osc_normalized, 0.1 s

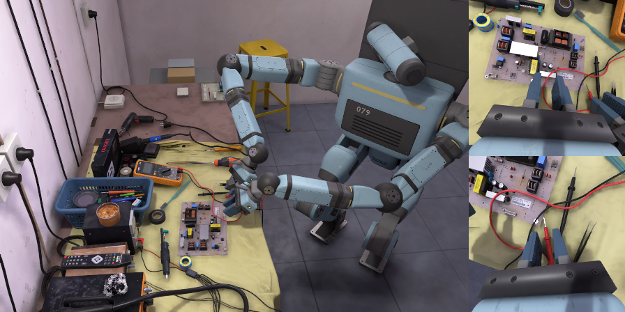R 643 -318 36, 57 -23 -79, -37 -93 0, 22. L 754 -242 76, 49 -56 -67, -75 -66 0, 22. Camera 1472 334 1065, -61 -47 -63, -63 78 2

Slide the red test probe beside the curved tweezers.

[0.001, -0.001, -0.020, 0.000, 0.000, 0.000, 0.52, 0.000, 0.000, 0.000, 0.000, 0.000, 0.000, 0.53]
